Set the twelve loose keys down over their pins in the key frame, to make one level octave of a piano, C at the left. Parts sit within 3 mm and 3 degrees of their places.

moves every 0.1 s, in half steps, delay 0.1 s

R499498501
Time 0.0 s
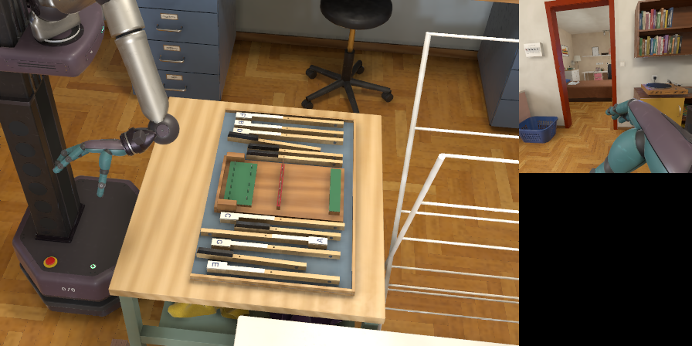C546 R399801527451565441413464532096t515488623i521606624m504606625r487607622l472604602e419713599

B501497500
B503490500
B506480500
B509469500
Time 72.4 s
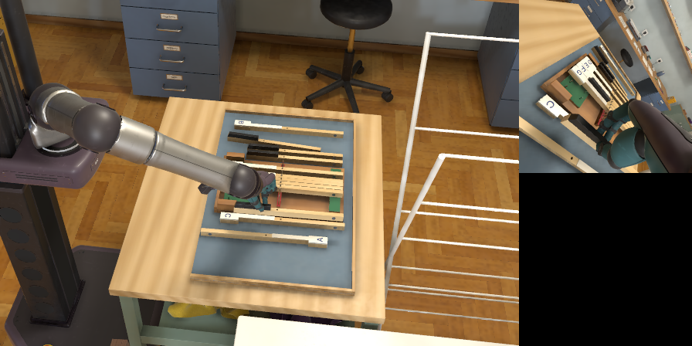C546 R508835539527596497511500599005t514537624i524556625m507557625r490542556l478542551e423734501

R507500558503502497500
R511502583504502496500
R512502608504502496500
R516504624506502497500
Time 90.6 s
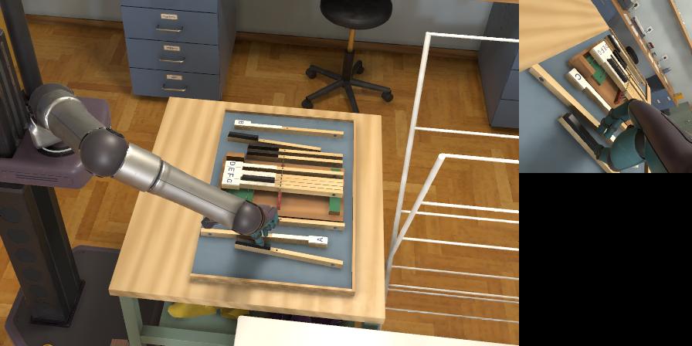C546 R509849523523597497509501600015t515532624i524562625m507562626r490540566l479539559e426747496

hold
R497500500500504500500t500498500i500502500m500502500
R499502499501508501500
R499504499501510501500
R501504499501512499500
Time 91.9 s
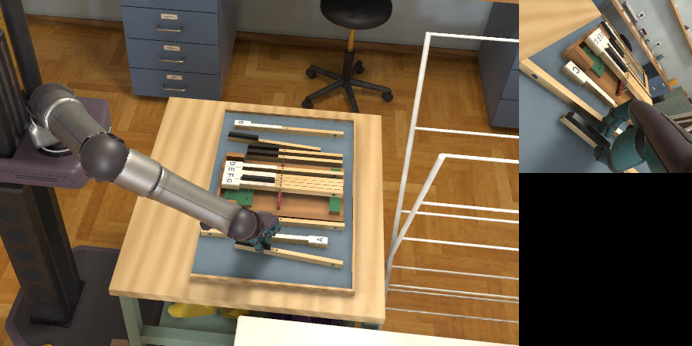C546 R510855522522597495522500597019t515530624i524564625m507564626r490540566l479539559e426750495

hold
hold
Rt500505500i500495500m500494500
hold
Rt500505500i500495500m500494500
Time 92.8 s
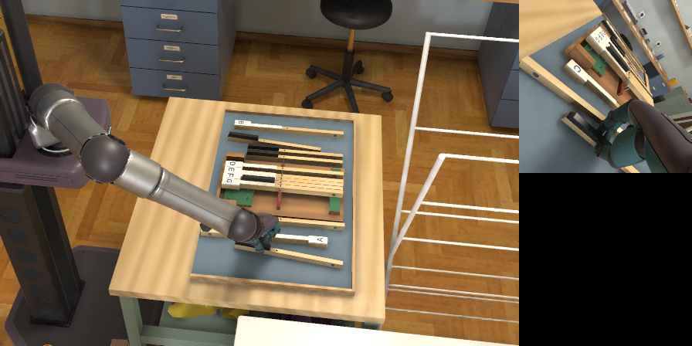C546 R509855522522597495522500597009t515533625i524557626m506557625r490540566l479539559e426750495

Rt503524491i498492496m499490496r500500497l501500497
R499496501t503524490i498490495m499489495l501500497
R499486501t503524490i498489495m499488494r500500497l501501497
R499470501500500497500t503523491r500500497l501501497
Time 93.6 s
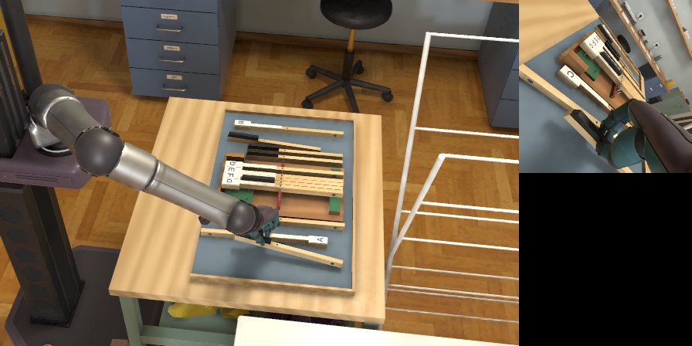C546 R510845522524597495522500597005t515536624i523557625m505557625r490541559l479540553e422743496

R496432501500500494500
R497448503499500496500
R497470503t502523491r500501499l500501499
hold
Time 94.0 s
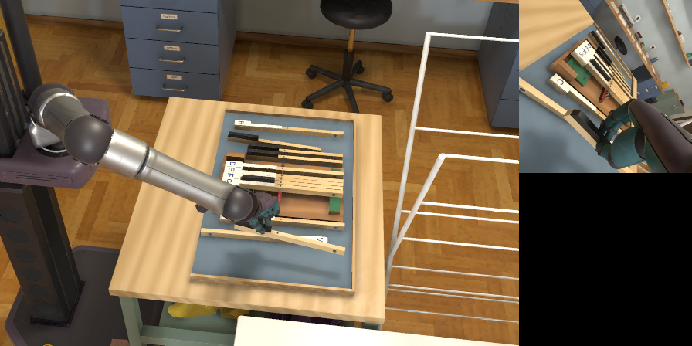C546 R509835522527596494522500597005t515536624i523557625m505557625r490541557l479540552e419737497

hold
Rr499501499l500501499
hold
R500498503
R501498516
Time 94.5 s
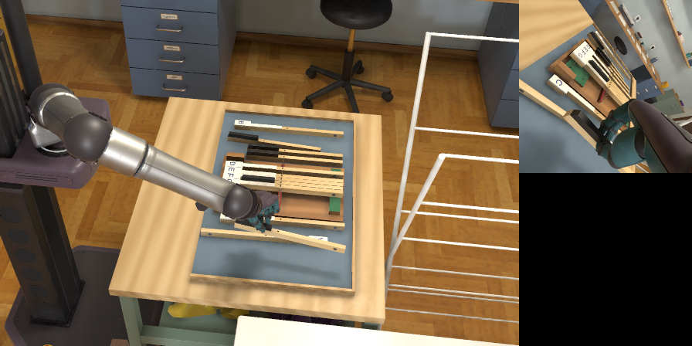C546 R509835522527596494522500597005t515536624i523557625m505557625r490542556l478542551e419737497

R503498536500498497500
R504500567500494497500
R506502589500494497500
R506502595499494499500
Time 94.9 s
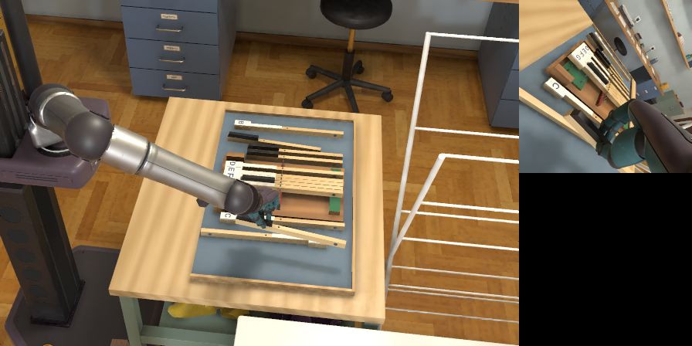C546 R510835529528596495521499598005t515536624i523557625m505557625r490542556l478542551e421736499

R506500587499494499500
R505500577500494497500
R504500572500494497500
R504502572
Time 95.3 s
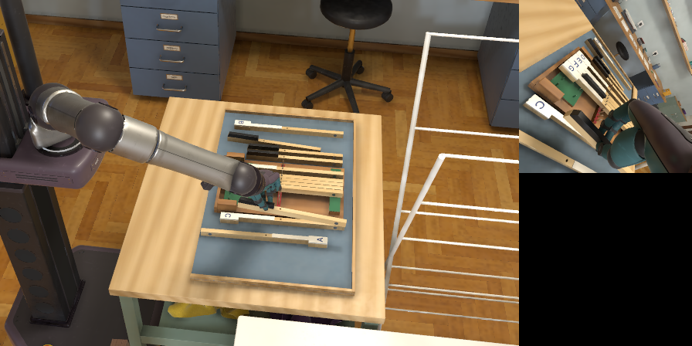C546 R512836544529596495517500599005t515536624i523557625m505557625r490542556l478542551e426735502

R504500572500496497500
R504502572500496497500
R504500572500494497500
R505500571
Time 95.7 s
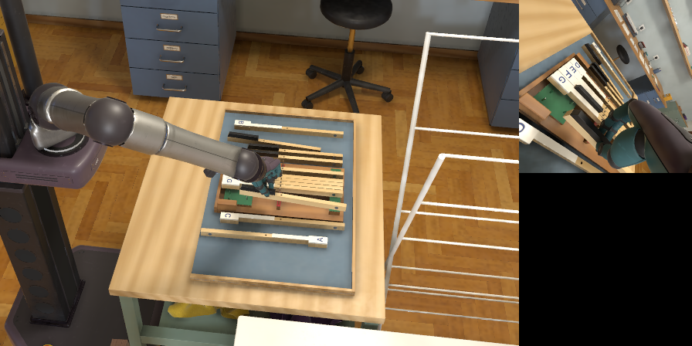C546 R513836556530595496515499599005t515536624i523557625m505557625r490542556l478542551e430734507

R505500571500494497500
R504500572
R505500574500494497500
R506502587500494497500
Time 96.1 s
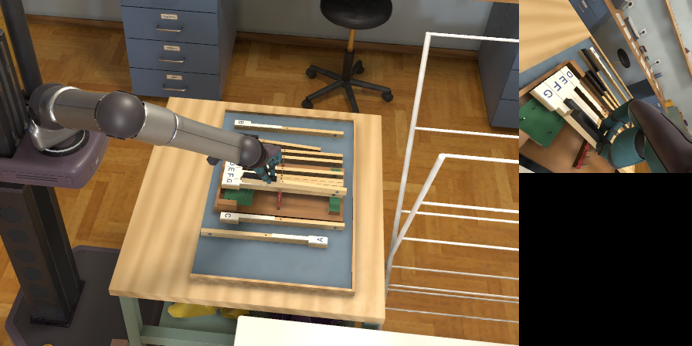C546 R514837569531595497512499599005t515536624i523557625m505557625r490542556l478542551e435734512

R509504595500494497500t501522490r500501500
R506512581
R503516554499496499500
R499514525
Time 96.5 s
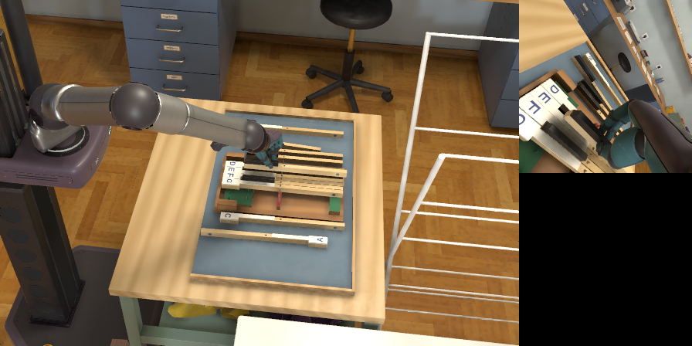C546 R515838584532595498508499600005t514536624i523557625m505557625r490543556l478542551e442734519

hold
R499502501501500499500
hold
hold
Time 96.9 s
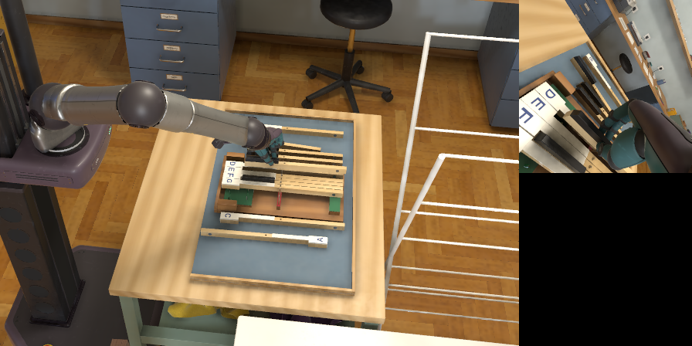C546 R515840586532595498507500600005t514536623i523557625m505557625r490543556l478542551e443735519

R499504499503500497500
R497508497506500495500
R497512497
R497510497
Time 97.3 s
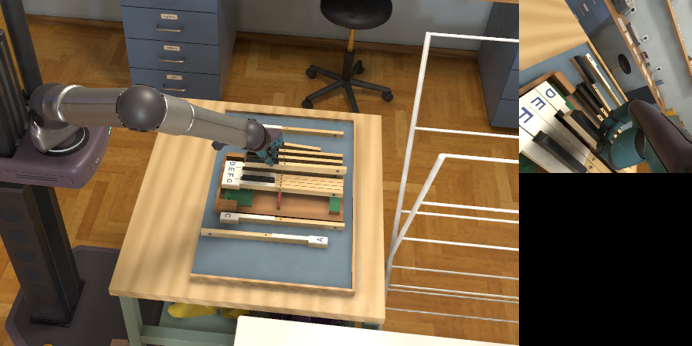C546 R515841586533594500507497600005t514536623i523557625m505557625r490543556l478542551e443738517

R500510500
R499510501500500497500
R497510500
R497508500500500497500
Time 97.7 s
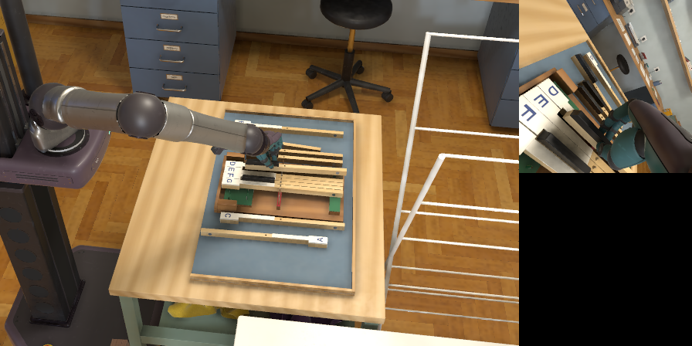C546 R516843585535594501507497600005t514536623i523557625m505557625r490543556l478542551e443740516

R497506500
hold
R499502499
hold
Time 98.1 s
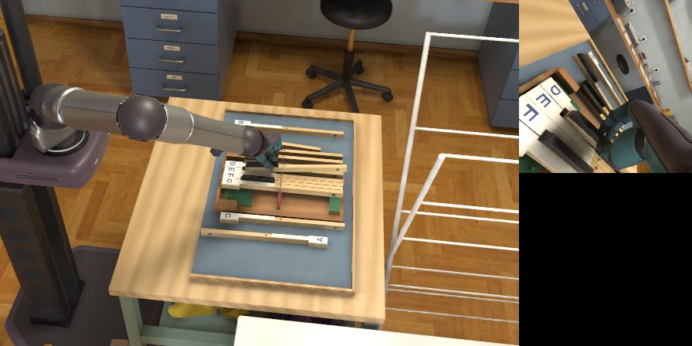C546 R515844586536593501507496600005t514536623i523557625m505557625r490543556l478542551e443741515

hold
R499504499503504500500
R500508500507506502500
R499510499
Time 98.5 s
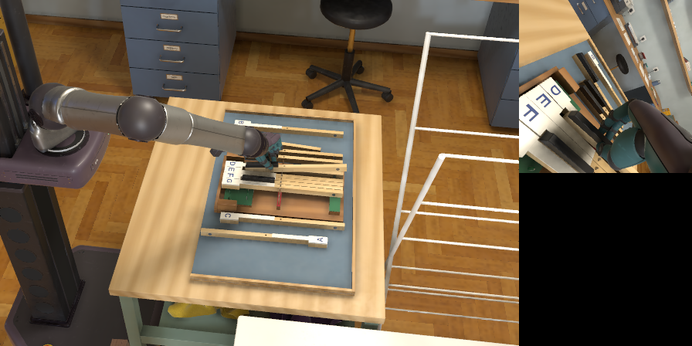C546 R515844586535594502509495599005t514536623i523557625m505557625r490543556l478542551e443742515

R500512497
R501512499
R501514499
R501516499
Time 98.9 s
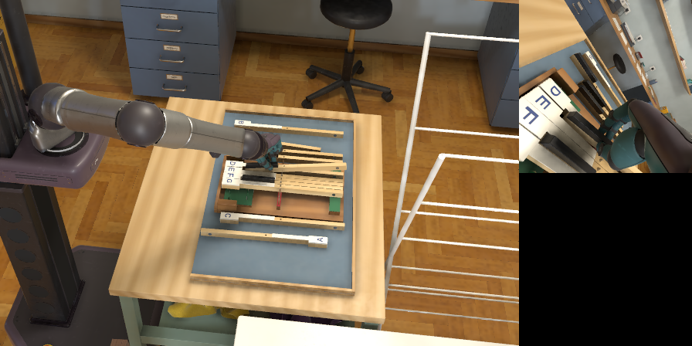C546 R515844586535594503510493599005t514536623i523557625m505557625r490543556l478542551e443743514

hold
R500516497
hold
Rt504523492i499489496
R501516499500500503500
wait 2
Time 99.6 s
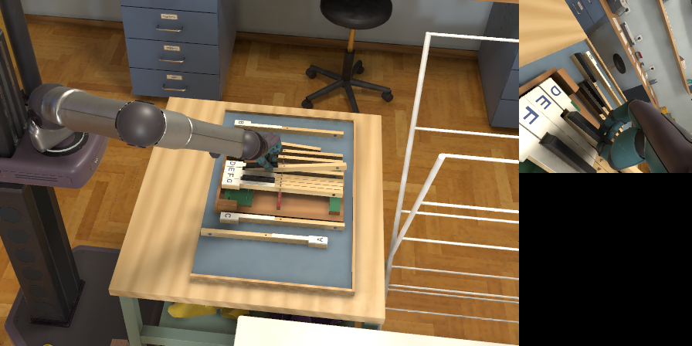C546 R515845586535594503510493599005t514536624i523557625m505557625r490543556l478542551e443743514

R497508497502500511500
R497500497506498519500
R497494497510496526500e511500515
R494488497510496526500
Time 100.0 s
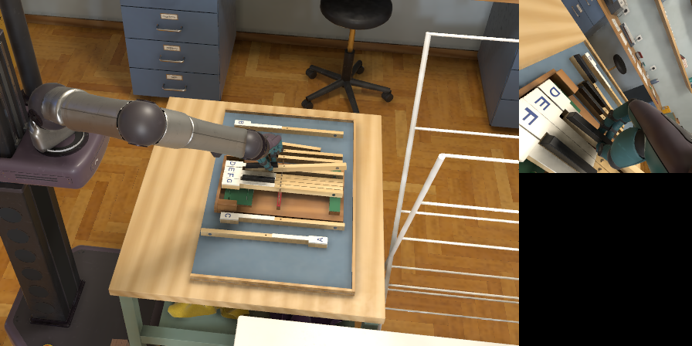C546 R515844586529596505510492599006t514536624i523557625m505557625r490543556l478542551e444743515

R493490498506498519500
hold
R496502501501500501500
R497504500
